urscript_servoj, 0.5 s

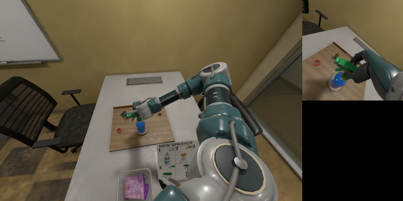R joints 85 64 -120 119 18 -61 110, 508 -247 286, 14 4 -99, 93 -35 12, 20, tips 15 30 124, 24 66 125, 6 65 125, -10 43 56, -22 42 51. Torso joints 901. Base. Head -39 47. Camera 116 -56 872, 53 -43 -73, -63 -78 0
servoj([1.4861, 1.1090, -2.1031, 2.0746, 0.3191, -1.0604, 1.9146])
rq_move(201)
set_thumb([0.015, 0.030, 0.124])
set_index([0.024, 0.066, 0.125])
set_middle([0.006, 0.065, 0.125])
set_ring([-0.010, 0.043, 0.056])
set_little([-0.022, 0.042, 0.051])
set_torso([0.901])
set_base([0.000, 0.000, 0.0000])
set_head([-0.6820, 0.8183])

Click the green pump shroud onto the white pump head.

servoj([1.4926, 1.1135, -2.1007, 2.0793, 0.3280, -1.0612, 1.9070])
rq_move(241)
set_thumb([0.019, 0.064, 0.109])
set_index([0.022, 0.049, 0.120])
set_middle([0.006, 0.049, 0.119])
set_ring([-0.010, 0.044, 0.055])
set_base([0.000, 0.000, -0.0003])
